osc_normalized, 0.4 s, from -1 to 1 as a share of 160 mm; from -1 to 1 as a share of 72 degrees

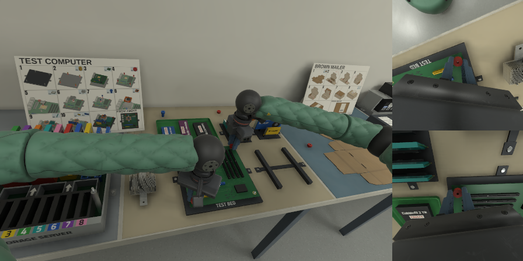R 711 -111 848, 0 0 -100, -98 -19 0, 20. L 496 105 847, 1 0 -100, 56 83 0, 20. Base. Camera 208 247 1380, 72 -27 -64, -23 -96 14

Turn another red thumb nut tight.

[0.002, -0.001, 0.000, -0.001, 0.004, -0.652, 0.73, -0.001, -0.002, 0.000, -0.001, 0.005, -0.654, 0.72, 0.000, 0.000, 0.000]
